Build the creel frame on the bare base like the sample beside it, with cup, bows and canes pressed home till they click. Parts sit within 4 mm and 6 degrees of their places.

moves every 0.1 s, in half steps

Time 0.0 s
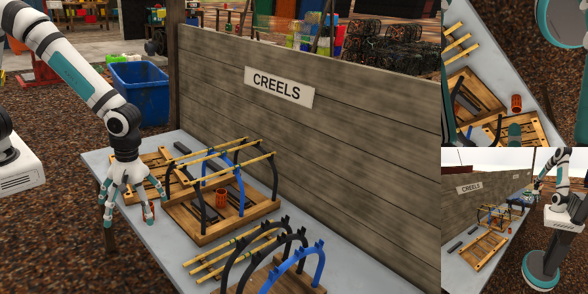C527 R443643437500600500432500573158t500410647i585472647m553573647r447573647l415472647e366517457

R498498499
Ri502499499l498499499
Ri510497495l490497495
Ri519494489l481494489
Ri518494489l482494489
Ri516495489l484495489
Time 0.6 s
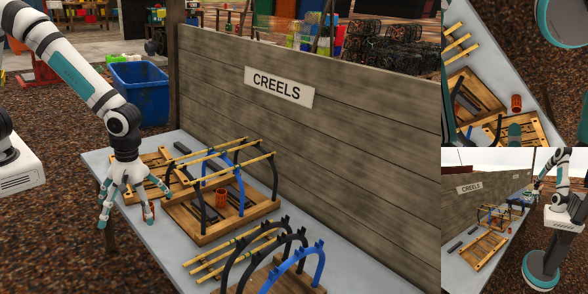C527 R443643437500600500432500573158t500410647i603466637m553573647r447573647l397466637e366517457

Ri512496491l488496491
hold
hold
hold
B502501500
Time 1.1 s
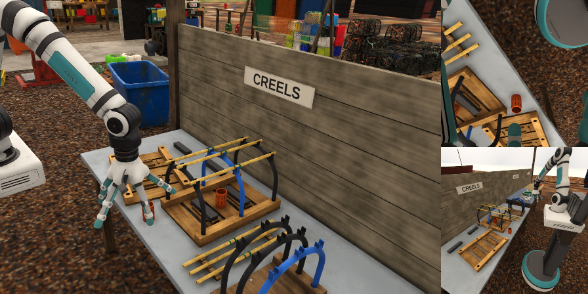C527 R443643437500600500432500573158t500410647i613463629m553573647r447573647l387463629e366517457

B506503500
B513505500
R500500504 B520508500
B526510500
B531513500
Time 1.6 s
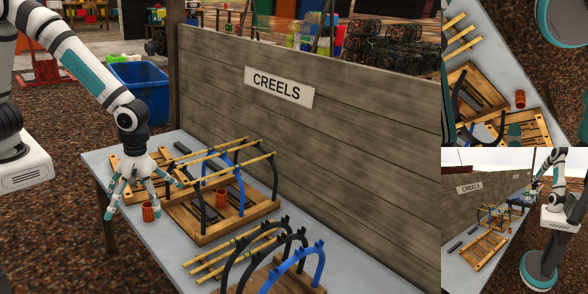C527 R448643446500600500432500573158t500410647i613463629m553573647r447573647l387463629e370517466

B536515500
B541516500
B545518500
B548519501
B551520501
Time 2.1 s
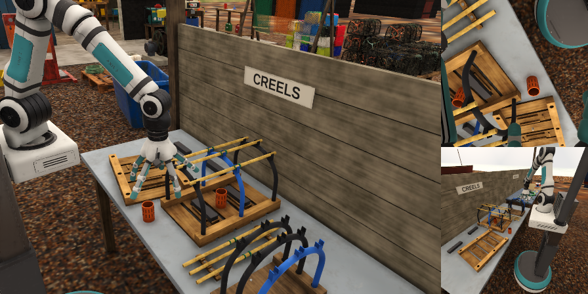C527 R459643471500600500432500573158t500410647i613463629m553573647r447573647l387463629e381517488

B553521500
B554522500
B555522500
B555522500
B553522500
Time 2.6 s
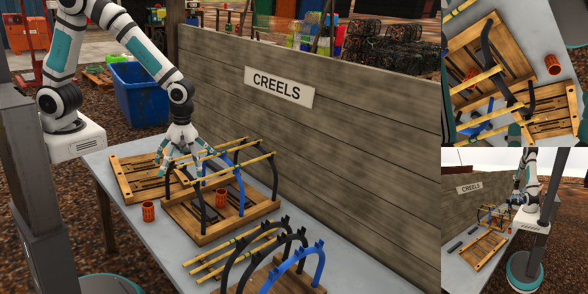C527 R473643501500600500432500573158t500410647i613463629m553573647r447573647l387463629e395517518

B551521500
B548519500
B545518501
B541517501
B537515500
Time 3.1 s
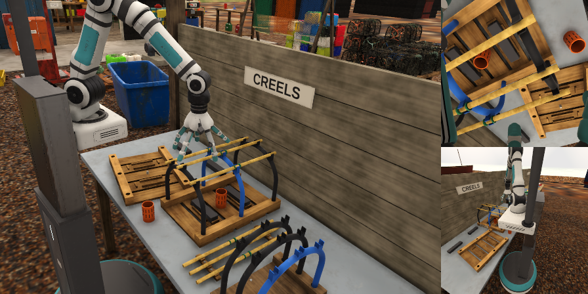C527 R485643526500600500432500573158t500410647i613463629m553573647r447573647l387463629e406517544

B532513500
B526510500
B520508500
B514506500
B508503500
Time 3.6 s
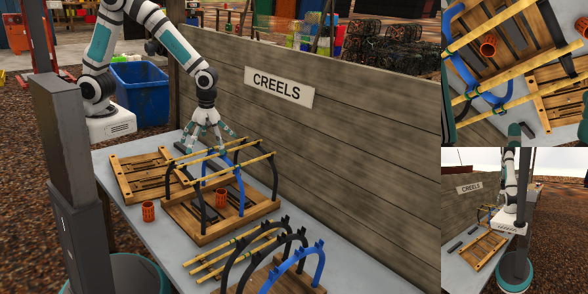C527 R490643537500600500432500573158t500410647i613463629m553573647r447573647l387463629e412517557

hold
hold
hold
hold
hold
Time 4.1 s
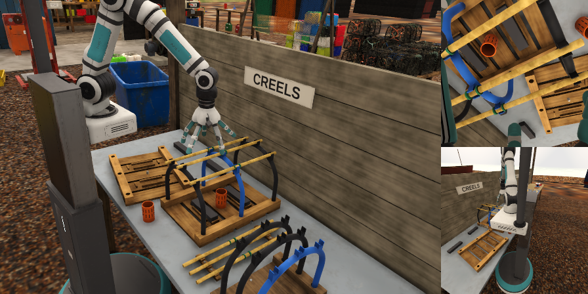C527 R490643537500600500432500573158t500410647i613463629m553573647r447573647l387463629e413517557

R500506529500510500500t500503500m498498500r502498500
R503514556500522500500t500507500m496495500r504495500
R505522581500532500500t500509500m495492500r505493500
R507528597500540500500t500510500m494492500r506492500
R508528604500542500500t500509500m494492500r506491500
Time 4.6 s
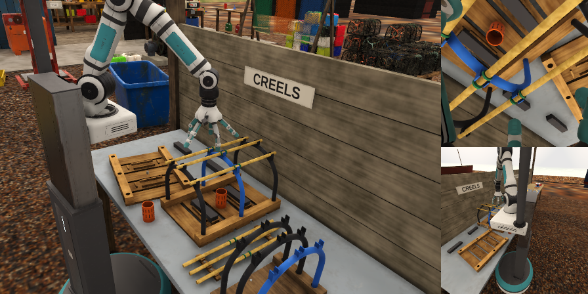C527 R492649557500600499454500589141t500422647i613463629m546563647r454564647l387463629e416518562

R508528604501540498500t500507500m494492500r506491500
R509528603501540498500t500505500m494491500r506491500
R507528602503542499500t500505500m494491500r506491500
R507528602502542501500t500506500m494491500r506491500
R509528603502542501500t500507500m494491500r507491500
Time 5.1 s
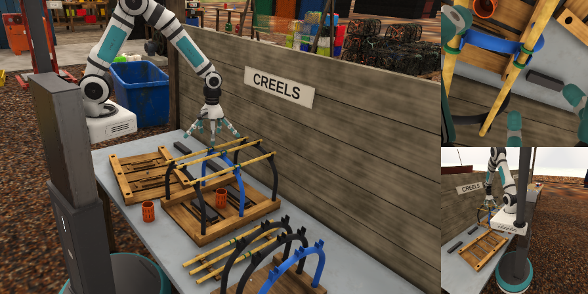C527 R494657586499600499492501600113t500432647i613463629m537550647r463550647l387463629e423522572

R509528603501542498500t500508500m493491500r507491500
R507528602501542498500t500508500m493491500r507491500
R507528602503542499500t500509500m493491500r507491500
R507528602503542499500t500508500m493491500r507491500
R507526602503540499500t500508500m493490500r507490500
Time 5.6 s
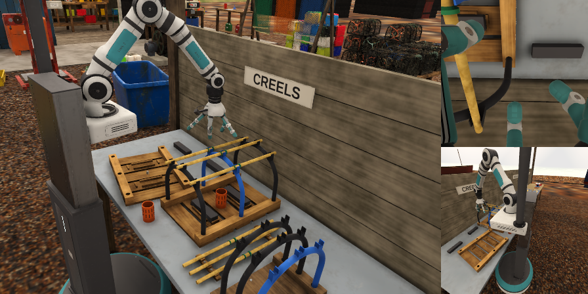C527 R497665615500600499532501595082t500444647i613463629m527537647r474537647l387463629e431529586

R507528602502540501500t500509500m497495500r503495500
R508530600500542500500t500510500m497495500r503495500
R508532600501542498500t500511500m497497500r502497500
R509536598503540499500t500511500
R507542591503536499500t500510497i499501501m493491497r506491497l501501501
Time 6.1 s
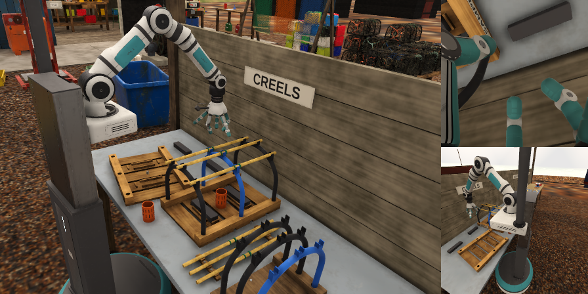C527 R500675644500600499566501575060t500461647i613463629m522530647r478530647l387463629e437541602

R505542572503530499500t500501500i500500499m500499500r501499500l500500499
R503542552503522499500t500501500i500500499m501500500l500500499
R502550534503516499500m503503501
R503562523500510500500i501500500r499502500l499500500
R503580517500508500500i500500501l500500501
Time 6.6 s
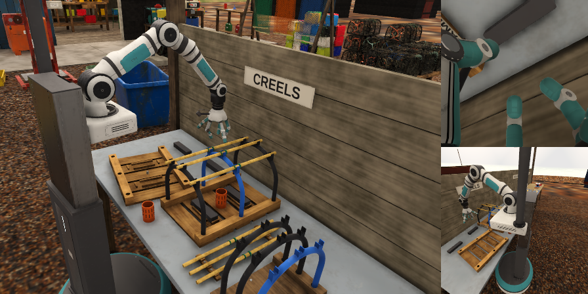C527 R501691656500600499578501563057t500463646i614463628m522529647r479529647l387463628e442555612

R501598513i500500501l500500501
R499606506503504499500
R501606503
R500600500
R498592499
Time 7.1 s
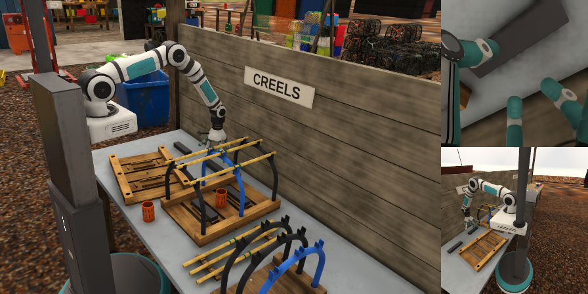C527 R501720659500600500580500560058t500463646i612464630m522529647r478530647l388464630e449576618

R499570497
R499548497
R499522497
R499506497
R499498497
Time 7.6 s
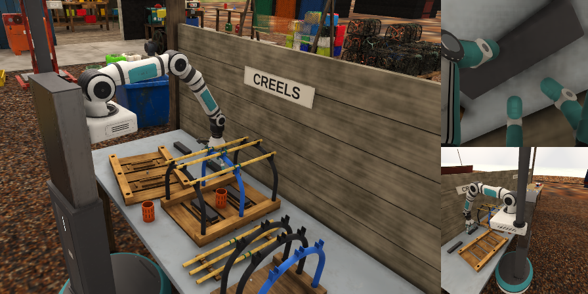C527 R501730658500600500580500560058t500463646i612464630m522529647r478530647l388464630e451586619

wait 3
R499496497
R498496495
hold
R499498497
hold
hold
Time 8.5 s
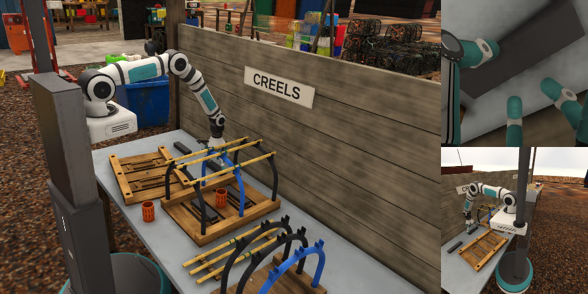C527 R501729658500600500580500560058t500463646i612464630m522529647r478530647l388464630e451586619

R499516497
R499532497
R499538497
R501532498
R499518497
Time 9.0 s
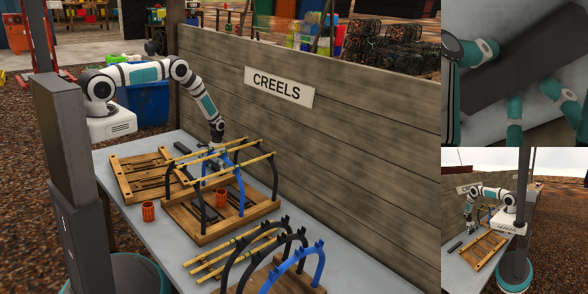C527 R501737658500600500580500561058t500463646i612464630m522529647r478530647l388464630e452593620

R498504499
hold
hold
R501498498t500501500m499499500r501499500
Rt500505500m497496500r503496500
Rt500508500m495493500r505493500
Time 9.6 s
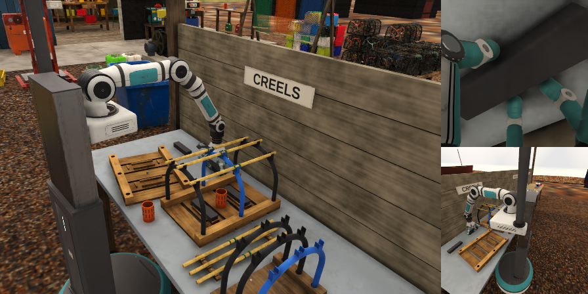C527 R501738658500600500580500561055t500465646i612464630m521528647r479529647l388464630e452594620

R499498497t500510500m493491500r506491500
Rt500503500m499499500r503496500
Rt500508496i500499500m496495497r504495497l500500499
Rt500523486i498501502m489484489r511485489l502501502
Rt500535475i495502504m482475481r517476481l505501504
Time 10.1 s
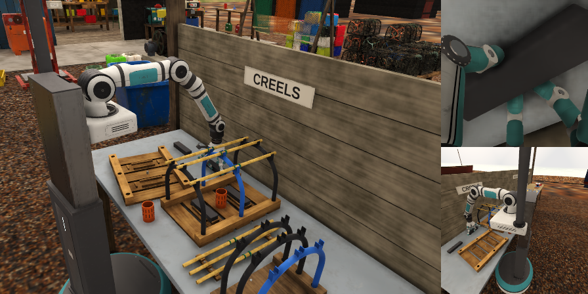C527 R500738658500600500580500560038t500471646i611464631m515522645r486522645l391465632e452594620

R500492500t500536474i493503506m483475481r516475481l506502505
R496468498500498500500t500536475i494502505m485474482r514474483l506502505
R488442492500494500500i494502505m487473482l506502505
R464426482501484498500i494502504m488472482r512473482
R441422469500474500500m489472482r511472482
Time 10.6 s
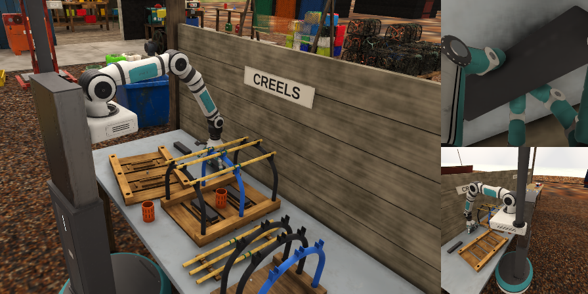C527 R497730656500600500576500565035t500473645i602467639m511522644r489522644l399467639e450583619

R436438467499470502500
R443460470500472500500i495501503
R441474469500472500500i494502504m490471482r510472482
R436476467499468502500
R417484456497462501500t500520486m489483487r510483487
